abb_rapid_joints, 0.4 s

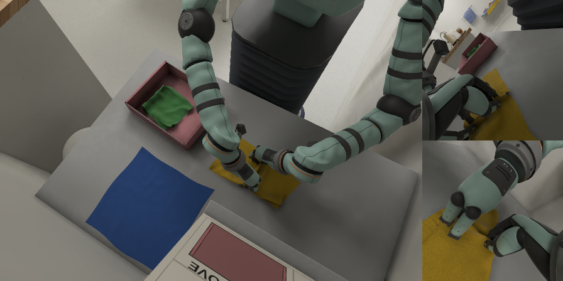R joints 64 -3 -65 39 94 -50 -27, 483 151 820, 0 0 -100, 18 98 0, 0, tips 14 36 102, 18 48 104, 4 49 104. L joints 21 29 -23 93 93 -93 -33, 406 154 818, 0 0 -100, -6 100 0, 0, tips 13 -35 102, 18 -48 104, 3 -48 104. Torso joints 315. Base. Camera 674 181 1598, -28 -23 -93, -57 82 -3
T_ROB_R: MoveAbsJ [64.3,-2.7,-64.5,38.6,93.6,-50.5,-26.9], vmax, fine, tool0;
T_ROB_R: g_MoveTo 0.0;
T_ROB_R: Set_thumb [14.3,36.1,102.3];
T_ROB_R: Set_index [18.3,47.9,104.2];
T_ROB_R: Set_middle [3.8,49.2,104.3];
T_ROB_L: MoveAbsJ [20.6,29.4,-23.0,93.0,93.4,-92.5,-33.1], vmax, fine, tool0;
T_ROB_L: g_MoveTo 0.0;
T_ROB_L: Set_thumb [13.2,-35.4,102.3];
T_ROB_L: Set_index [17.7,-47.6,104.3];
T_ROB_L: Set_middle [3.1,-47.6,104.1];
Set_torso [315.3];
Set_base [0.0,0.0,0.0];

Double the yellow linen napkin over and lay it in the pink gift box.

T_ROB_R: MoveAbsJ [67.2,2.0,-69.3,47.1,95.3,-50.6,-19.2], vmax, fine, tool0;
T_ROB_R: Set_thumb [14.6,47.4,97.5];
T_ROB_R: Set_index [17.1,37.7,100.4];
T_ROB_R: Set_middle [4.0,45.3,102.7];
T_ROB_L: MoveAbsJ [21.7,31.3,-22.8,97.1,95.9,-95.1,-28.1], vmax, fine, tool0;
T_ROB_L: Set_thumb [14.3,-48.1,97.4];
T_ROB_L: Set_index [17.0,-37.7,100.7];
T_ROB_L: Set_middle [3.3,-44.2,102.7];
